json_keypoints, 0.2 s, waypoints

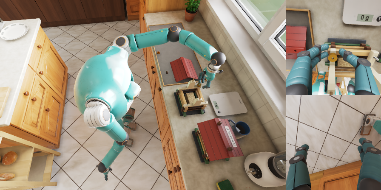R 3 -436 413, 0 1 -100, 0 100 1, 126, tips 0 -75 146, 12 74 147, -12 74 147. L 591 149 1028, -1 0 -100, 32 -95 0, 26, tips 0 23 145, 12 -19 146, -12 -22 147. Base. Camera 307 -484 1866, -9 49 -86, 98 18 0
{"right": {"points": [2.2, -436.4, 533.5, 2.4, -508.8, 413.1, 3.1, -362.7, 413.9], "thumb": [0.0, -74.9, 145.6], "index": [11.5, 73.7, 146.7], "middle": [-11.5, 73.7, 146.7]}, "left": {"points": [591.4, 148.5, 1148.0, 598.1, 126.7, 1027.9, 583.2, 170.5, 1028.0], "thumb": [0.0, 22.8, 145.4], "index": [11.5, -19.4, 146.1], "middle": [-11.5, -21.8, 146.5]}, "base": [0.0, 0.0, 0.000]}

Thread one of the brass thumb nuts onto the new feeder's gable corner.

{"right": {"points": [1.8, -436.1, 533.8, 2.1, -508.5, 413.5, 2.8, -362.4, 414.2], "index": [11.5, 73.6, 146.8], "middle": [-11.5, 73.6, 146.8]}, "left": {"points": [574.1, 151.5, 1149.0, 580.9, 130.0, 1029.0, 566.3, 173.0, 1029.0], "thumb": [0.0, 22.8, 145.3], "index": [11.5, -21.2, 146.6], "middle": [-11.5, -19.8, 145.5]}}
